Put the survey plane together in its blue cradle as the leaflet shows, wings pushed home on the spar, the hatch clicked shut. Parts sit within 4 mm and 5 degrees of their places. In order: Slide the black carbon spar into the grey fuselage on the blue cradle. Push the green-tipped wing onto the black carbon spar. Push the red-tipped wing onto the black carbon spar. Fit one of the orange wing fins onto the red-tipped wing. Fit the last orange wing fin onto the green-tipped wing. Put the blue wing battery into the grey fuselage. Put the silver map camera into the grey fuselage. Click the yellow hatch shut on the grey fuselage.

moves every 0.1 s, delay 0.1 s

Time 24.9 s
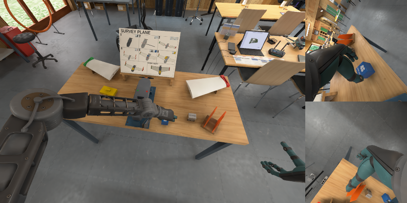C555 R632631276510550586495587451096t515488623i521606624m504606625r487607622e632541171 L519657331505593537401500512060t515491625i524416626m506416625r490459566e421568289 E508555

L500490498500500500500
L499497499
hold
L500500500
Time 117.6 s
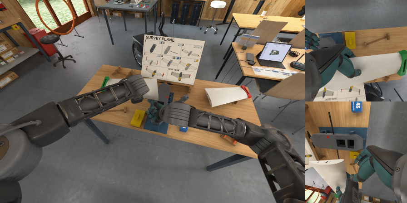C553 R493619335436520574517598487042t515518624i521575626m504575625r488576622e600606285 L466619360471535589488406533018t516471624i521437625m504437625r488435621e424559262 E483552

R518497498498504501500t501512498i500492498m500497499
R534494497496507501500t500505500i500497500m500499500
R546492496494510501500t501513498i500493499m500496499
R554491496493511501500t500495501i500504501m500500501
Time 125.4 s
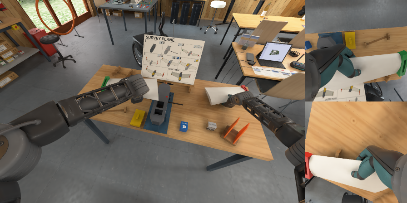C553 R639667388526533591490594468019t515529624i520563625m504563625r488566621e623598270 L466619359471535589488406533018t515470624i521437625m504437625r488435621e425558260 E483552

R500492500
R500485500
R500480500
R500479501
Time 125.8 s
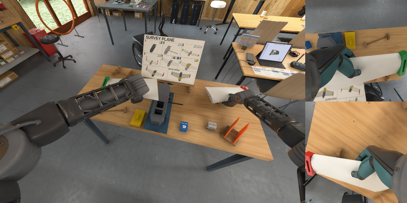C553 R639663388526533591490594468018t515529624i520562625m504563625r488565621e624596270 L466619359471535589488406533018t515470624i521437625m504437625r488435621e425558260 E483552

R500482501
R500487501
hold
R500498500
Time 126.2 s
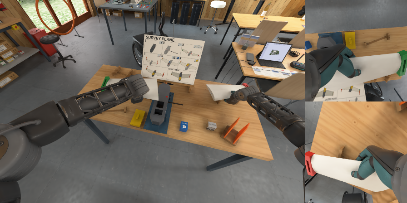C553 R638657388526534591490594468018t515529624i520562625m504563625r488565621e626593268 L466619359471535589488406533018t515470624i521437625m504437625r488435621e425558260 E483552

hold
Rt501519494m501494499r500499500
R500499500
R496494496500502500500
R491487492500503500500
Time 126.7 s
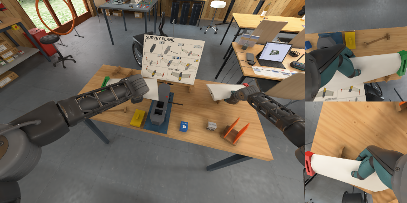C553 R638657388526534591490594468018t515529624i520562625m504563625r488565621e626593268 L466619359471535589488406533018t515470624i521437625m504437625r488435621e425558260 E483552

R483476485500505500500
R476467479500506500500
R470464473500507500500
R468469471500508500500
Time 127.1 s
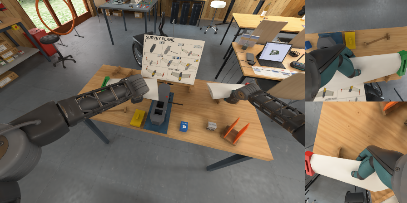C553 R632648382531534589488594469018t515529624i520562625m505563625r488565621e631588264 L466619359471535589488406533018t515470624i521437625m504437625r488435621e425558260 E483552

R472480475500507500500
R478490482500506500500
R484496486500505500500
R483497486500504500500
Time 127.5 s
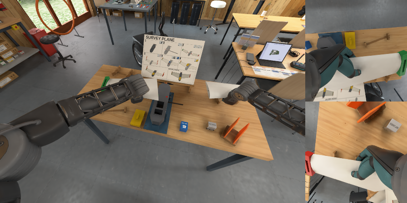C553 R622639372540534585485594470018t515529624i520562625m505563625r488565621e635582259 L466619359471535589488406533018t515470624i521437625m504437625r488435621e425558260 E483552

R476495479500506500500
R466493470500509500500
R460491465500510500500
R458490463500511500500
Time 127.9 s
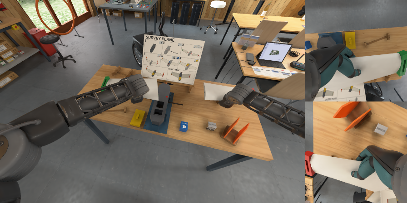C553 R612637363547534582482594471018t515529624i520562625m505563625r488565621e635581259 L466619359471535589488406533018t515470624i521437625m504437625r488435621e425558260 E483552

R458489464500511500500
R460490466501510500500
R469491474500508500500
R481493483500506500500
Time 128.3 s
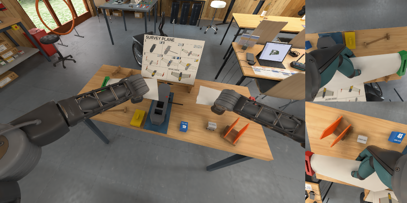C553 R596633348558533574478594475018t515529624i520562625m505563625r488565621e634583261 L466619359470535589488406533018t515470624i521437625m504437625r488435621e425558260 E483552

R491496492
hold
hold
hold
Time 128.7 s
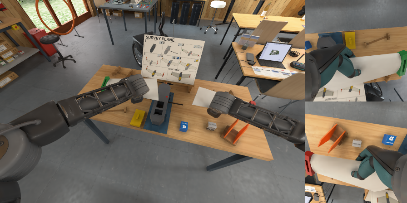C553 R591631343562533571477594476018t515529624i520562625m505563625r488565621e633585262 L466619359471535589488406533018t515470624i521437625m504437625r488435621e425558260 E483552

Rt500519494i500489497m500494497r500498500
B500500499
B500500492
B500500478
B500500461
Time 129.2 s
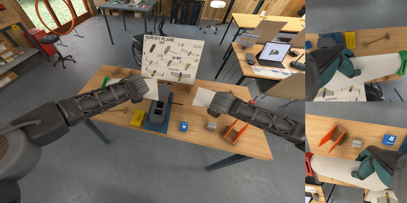C553 R592632343562533571477594476018t515529624i521562625m504563625r488565621e633585262 L467619359471535589488406533018t515470624i521437625m504437625r488435621e425558261 E483552

R501499500 B500500446
B500500434
Ri500490497m500495498r500497499 B500500427
B500500424
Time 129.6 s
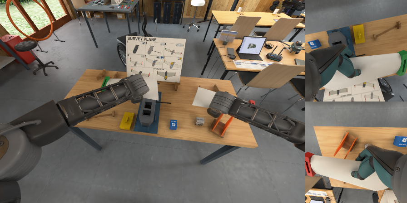C552 R599630344564533569476594477018t515529624i521562625m504563625r487565621e637584261 L475618364474535590489406533018t515470624i521437625m504437625r488435621e430557266 E483552

B500500426
B500500431
B500500440
B500500453
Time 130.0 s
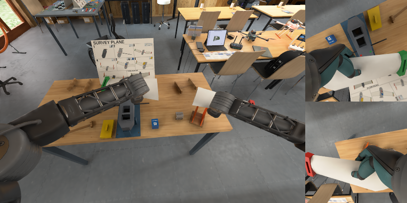C553 R600633345564533570476594476018t515529624i521562625m504563625r487564621e640587262 L476621364473535590489406533018t515470624i521437625m504437625r488435621e432560266 E483552

B500500469
B500499485
hold
hold
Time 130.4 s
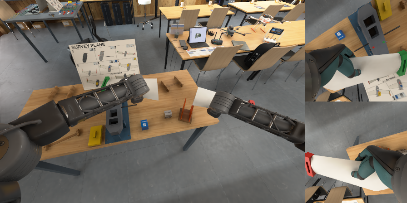C553 R597631339562534571477594476018t515529624i521562625m504563625r487564621e637585258 L472618356471535589488406533018t515470624i521437625m504437625r488435621e430557257 E483552

hold
hold
hold
R493502498500498500500 L493497499
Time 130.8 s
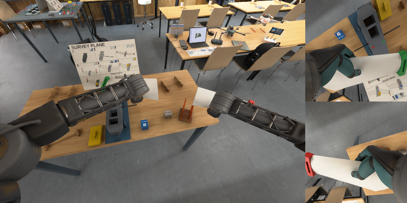C553 R596631339562534571477594476018t515529624i521562625m504563625r487564621e637585258 L471618356471535589488406533018t515470624i521437625m504437625r488435621e429557257 E483552

R482506495501495500500 L482495497500499500500
R466512492502491499500 L466494495
R456514491502488499500 L454496493501498501500
R449513493502487499500 L446497491501498501500e462493483
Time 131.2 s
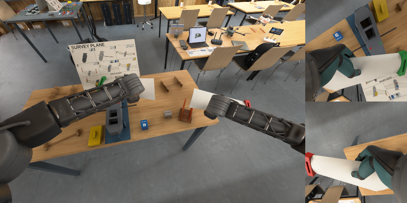C553 R589633338558532575479595476018t515529624i521562625m504563625r487564621e636588259 L465617355470535589488406533018t515470624i521437625m504437625r488435621e424556255 E483552

R450510498502487499500 L444499491501497501500e464493481
R461505501502490499500 L445499491501498500500e464495479
R474502503501493499500 L444500491501498500500e466498479
R480500504501495500500 L444499491501498500500
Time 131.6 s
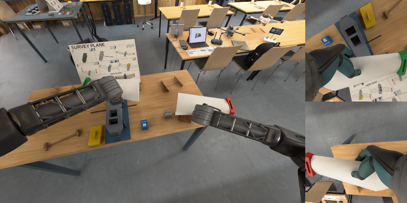C553 R570638337545529585485596475018t515529624i521562625m504563625r487564621e628596265 L443616351467533588488406531018t515470624i521437625m504437625r488435621e409554248 E483553

R476501507501494500500 L444501491501497501500
R464502511502491499500 L444501491501497501500
R453503516502489499500 L445502491501497501500
R449504520502488499500 L446504492e478502478
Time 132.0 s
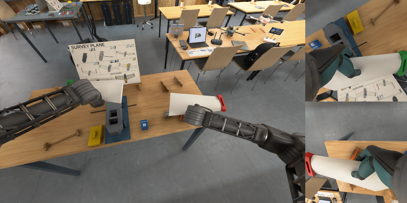C553 R559638339537528589488596475018t515529624i521562625m504563625r487564621e622601270 L420616347464531588488405529018t515470624i521437625m504437625r488435621e396555238 E483552

R450505523502488499500 L451505493501498501500
R455510524502489499500 L463504494
R459513524502490499500 L475503496
R465516524502492500500 L479504497500499500500
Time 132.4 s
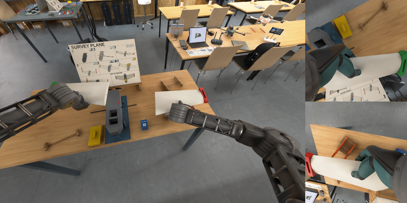C553 R539640349523525594493597476018t515529624i521562625m504563625r487564621e608607278 L400618344461530587488405527018t515470624i521437625m504437625r488435621e389556231 E483553

R469518523502493500500t502520494m500496499r501497499 L477506496501499500500
R471520522501493500500 L469511495501499500500
R472521522501493499500 L461518493501498500500e490508489
R473520523501494499500 L460524493
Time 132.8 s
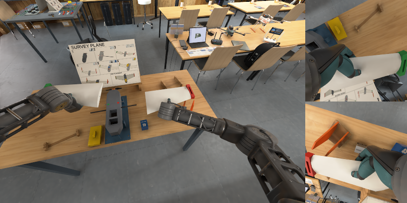C553 R525647358513523597496597478018t515529624i521562625m504563625r488564621e596610282 L390620342460529587488404527018t515470624i521437625m504437625r488435621e385558227 E483552

R474520522501494500500 L464526494501498501500
R478517518501495500500 L469530495
R484513513501496500500 L473530496
R491506507 L474532496500499500500
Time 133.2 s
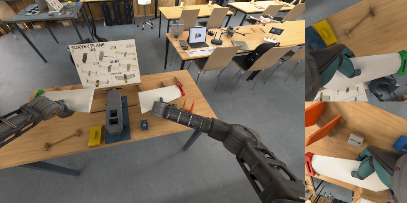C552 R512654374507521597499598479018t515529624i522562625m504563625r488564621e582611290 L372630349459528587488404526018t515470624i521437625m504437625r488435621e378562232 E483552

L475531496
L476532496501499500500
L476531496501499500500e501515502
L475532496e503514504
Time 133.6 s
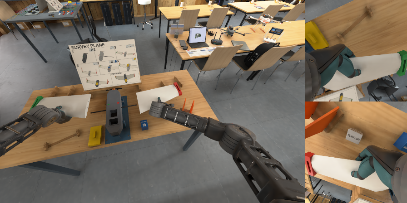C552 R509656376505521598499598479018t515529624i522562625m504563625r488564621e579612290 L362642347458528586488404525018t515470624i521437625m504437625r488435621e378569232 E483552

L476530496500499500500
L480526496500499501500
L486518497
L493509499
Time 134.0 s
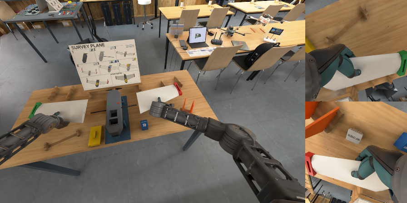C552 R509656376505521598499598479018t515529624i522562625m504563625r488564621e580612290 L352655345456527586488404525018t515470624i521437625m504437625r488435621e379575234 E483552

R500500500 L497503500
hold
hold
hold
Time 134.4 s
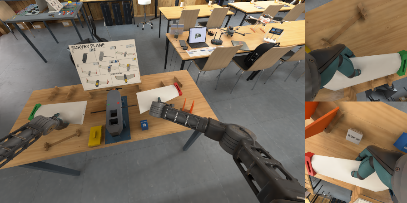C552 R509656376505521598499598479018t515529624i522562625m504563625r488564621e580612290 L350657345456527586488404524018t515470624i521437625m504437625r488435621e379577234 E483552

R497501500500501502500
R493501499500502503500
R491501498500501503500
R491501498500501502500
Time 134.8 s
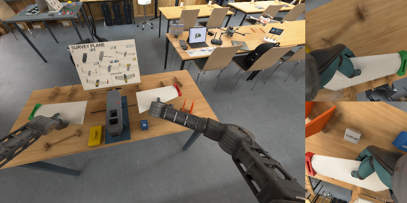C552 R508656375506521598496598479018t515529624i522562625m504563625r488564621e579612290 L351657345456527586488404524018t515470624i521437625m504437625r488435621e379577234 E483552

R492501499500500500500
R492500499500500499500
R493499499501500498500
R493499498501500498500
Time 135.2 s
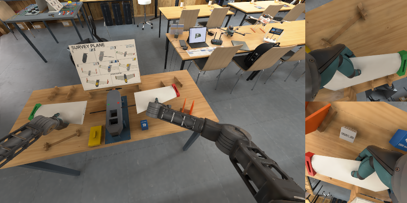C552 R505657375506521598496598479018t515529624i522562625m504563625r488564621e576613291 L350657345456527586488404524018t515470624i521437625m504437625r488435621e379577234 E483552

R492500498501500497500
R492500499
R492500499500500498500
R493500498500500498500 Lm500505498r501503499
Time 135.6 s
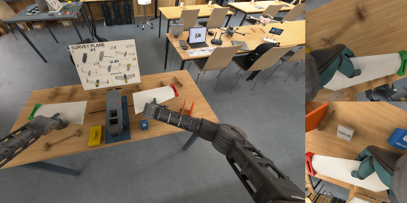C552 R501656374507520598499598480018t515529624i522562625m504563625r488564621e572613291 L350657345456527586488404524018t515470624i521437625m504437625r488435621e379577234 E483552

R493500498
R493500499500500500500
R494500499500500502500
R495500499500500503500
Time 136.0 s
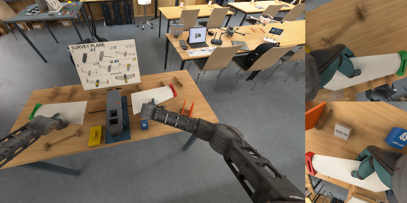C552 R499656374507520598500598480018t516529624i522562625m504563625r488564621e569613291 L350657345456527586488404524018t515470624i521437625m503437625r488436621e379577234 E483552

Rt500519493
hold
hold
L505500501501499499500
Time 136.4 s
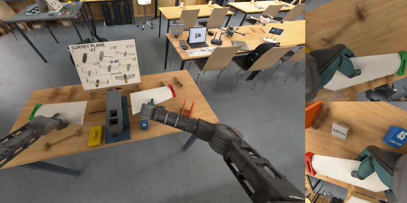C552 R498656374507520598498598480018t515529624i522562625m504563625r488564621e569613291 L350657345456527586488404524018t515470624i521437625m503437625r488436621e379577234 E483552

L510500501
L514500502501498498500
L515500502501498498500
L514500502
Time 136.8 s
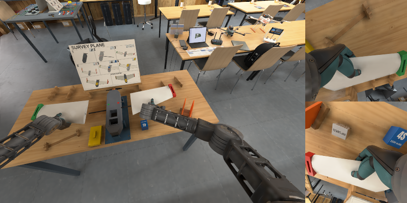C552 R498657373507520598498598480018t515529624i522562625m504563625r488564621e569613291 L354657346455527585486404523018t515470624i521437625m503437625r488436621e379577234 E483552

L512500502501499499500r500502500
L510500502501499500500
L508500502500500502500
L508500502
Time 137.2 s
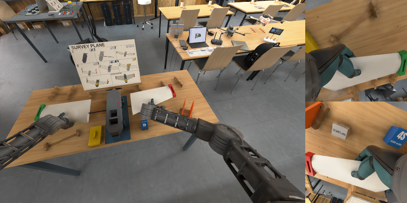C552 R498657374507520598498598480018t515529624i522562625m504563625r488564621e569613291 L359657346454526585485404522018t515470624i521437625m503437625r488435621e380577235 E483552

L508500502500500502500
L508500502500500503500
L508500502499500503500
L507500502499500502500
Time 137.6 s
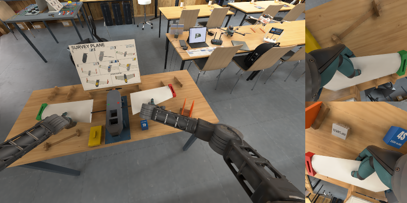C552 R498657373507520598498598480018t515529624i522562625m504563625r488564621e569613291 L362657347453525585489403522018t515470624i521437625m503437625r488436621e381577236 E483552

L507499502500500502500
L508500502
L508500501500500500500
L506500501500500498500
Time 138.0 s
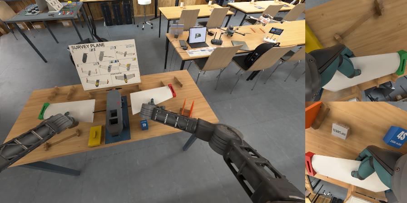C552 R498657373507520598498598480018t515529624i522562625m504563625r488564621e569613291 L365657348453524585491403523018t516470624i521437625m503437625r488436621e382577237 E483552

L504500501
L502500501
L501500501500500499500
hold
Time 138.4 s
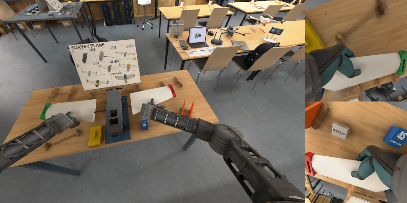C552 R498657373507520598498598480018t515529624i522562625m504563625r488564621e569613291 L367658348453525585489403523018t516470624i521437625m503437625r488436621e382577238 E483552

hold
hold
R495500499 L506499501e502497504
R490500498 L512499503
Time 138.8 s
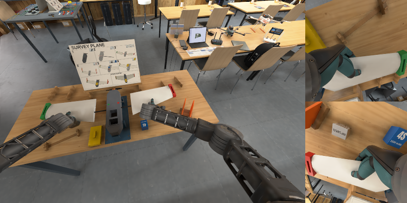C552 R498657373507520598498598480018t515529624i522562625m504563625r488564621e569613291 L367658348453526585488403523018t516470624i521437625m503437625r488436621e382577238 E483552

R486499497 L517499504500501501500r500503499
R485499497 L518500504
R484500497 L520500505
R483500497499500500500 L520499505500501500500
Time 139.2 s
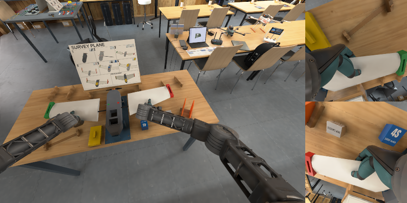C553 R495658365506520598498598480018t515529624i522562625m504563625r488564621e568614285 L377658341453526584489403523018t516470624i521437625m503437625r488436621e388577231 E483552

R485500497 L517499504
R487500497 L515499504499501500500
R493500498 L509500503
L504500501
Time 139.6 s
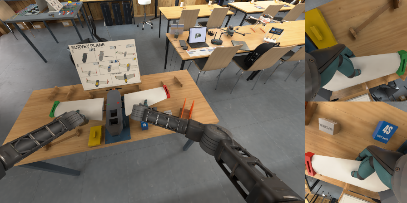C553 R489658364506521598498598479018t515529624i522562625m504563625r488564621e563614285 L384658343454526585489404524018t516470624i521437625m503437625r488436621e390577234 E483552

hold
hold
hold
R499500500
R498501499 L502499501
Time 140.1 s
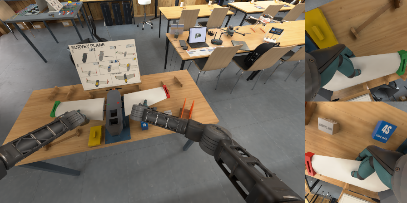C553 R489658364506521598498598479018t515529624i522562625m504563625r488564621e562614285 L384658343454526585489404524018t516470624i521437625m503437625r488436621e390577234 E483552

R496501499 L504500501500500501500
R495500499t499519494m501497500r500497499 L506500501
R494499499 L506500501
R494500499 L505500501
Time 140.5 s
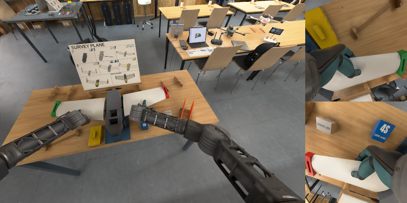C553 R487658364506521598498598479018t515529624i522562625m505563626r488564621e561614285 L385658343454526585490403524018t516470624i521437625m503437625r488436621e391577235 E483552

R495500499t499521493i499487496m500494499 L505500501
R495500499 L505500501
R495500499 L506499502
R494500499 L506500502
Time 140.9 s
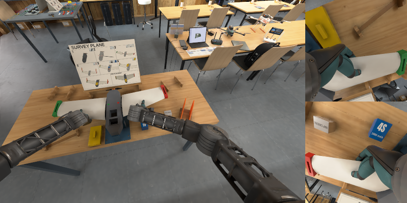C553 R485658363506521598498598479018t515529624i521561625m505562626r488563621e559614284 L388658343454526585490403524018t516470624i521437625m503437625r488436621e391577235 E483552

R495500499 L505500501
R495500499 L505500501
R495500499 L505499501
R494499499 L506499502
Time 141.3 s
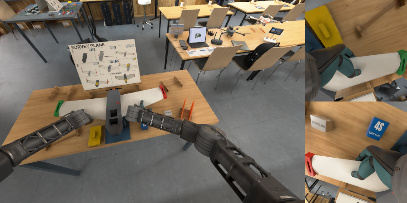C553 R483658363506521598498598479018t515529624i521561625m505562626r488563621e557614284 L390658344454526585490404524018t516470624i521437625m503437625r488436621e392577236 E483552

R495499499
L505500501t499481493m501505499
L505500501
R496499498500499500500
R500500499 L500499500
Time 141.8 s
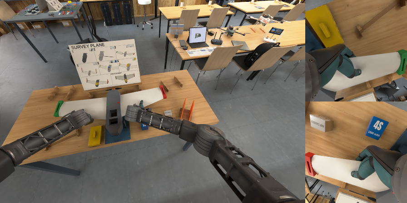C553 R483658363506521598499598479018t515529624i521561625m505562626r488563620e556614284 L390658344453526584490404524018t516470624i521437625m504437626r488436621e393578237 E483552

hold
R500500500500500500500
hold
hold
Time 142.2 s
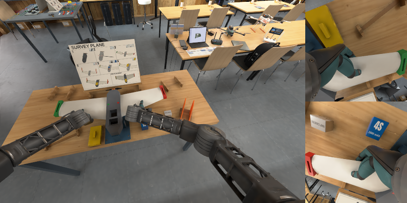C553 R483658363506521598499598479018t515529624i521561625m505562626r488563620e556614284 L390658344453526585490404524018t516470624i521437625m504437626r488436621e392577236 E483552

hold
Rt500511497i499494498m500497499r500499499 Lt499490497i500506498m500502499r500501499
R500500499t501500500i500499500m500499500r500499500 Lt499500500i500501500m500501500r500501500
Rt500498500i500502500m500502500r500502500 Lt500502500i500498500m500498500r500498500
Rt500497500i500504500m500505500r500504500 Lt500504500i500496500m500496500r500496500
Rt499493500i500509500m500511499r500509500 Lt500506500i500493500m500491500r500492500
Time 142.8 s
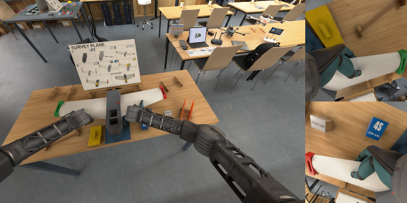C553 R483658362506521598499598479022t516527624i521563626m505563627r488564620e556614284 L390658344454526585490403524022t516473624i521436625m504436626r488435621e392577236 E483552

Rt499495500i500509500m500508499r500506501 Lt500504500i500493500m500493500r500495500
Rt500498500i500505500m500504499 Lt499502500i500496500m500496499
R500500500t500501500i500501500 Li500499500m500500499
Rm499499500
hold
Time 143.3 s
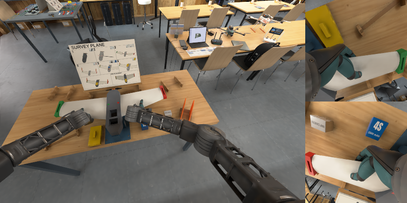C553 R483658362506521598499598479034t515523624i521571626m504571625r488571621e556614284 L390658344454526585490403524033t515477624i521429625m504429625r488429621e392577236 E483552

R503499499 L499500496
R508498497 L499498490
R516498494 L498497480
R525499490 L498498470
R531499487 L497495464
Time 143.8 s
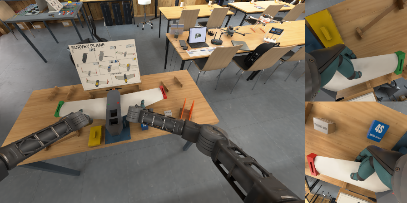C553 R486657361506521598499598479033t515523624i521571626m504571626r488571621e560614284 L390657340454526585490403524033t515477624i521429625m504429625r488429621e389576233 E483552

R534499487 L497487465
R530492488 L497474472
R525481489 L498462482
R517469490 L499460490
